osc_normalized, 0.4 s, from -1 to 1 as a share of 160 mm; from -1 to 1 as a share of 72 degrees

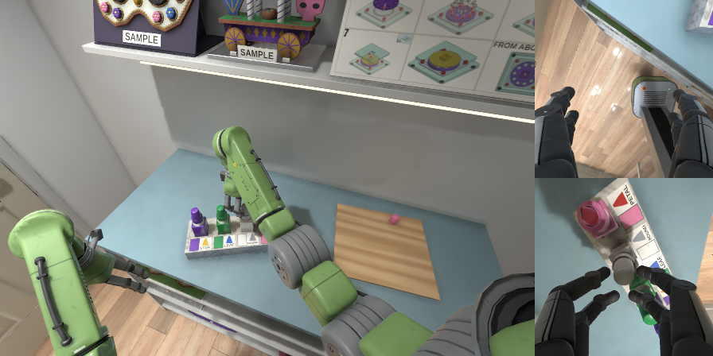R 593 -8 158, 1 0 -100, -84 54 -1, 34, tips 18 -25 146, 18 25 147, -18 14 144, -18 -14 144. L 396 335 150, 0 0 -100, 0 -100 0, 126, tips 18 74 147, 18 -74 147, -18 -74 147, -18 74 147. Base. Head -10 45. Camera 114 -13 759, 70 -12 -71, -17 -99 0

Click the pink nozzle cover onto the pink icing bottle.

[0.001, 0.002, 0.058, 0.000, 0.000, 0.000, 0.37, 0.000, 0.018, 0.007, 0.000, -0.006, 0.000, 0.000, 0.027, 0.011, 0.000, -0.020, 0.011, 0.000, 0.000, 0.000, 0.000, 0.000, 0.000, -1.00, 0.000, 0.000, 0.000, 0.000, 0.000, 0.000, 0.000, 0.000, 0.000, 0.000, 0.000, 0.000, 0.000, 0.000, 0.000, 0.000, 0.000]
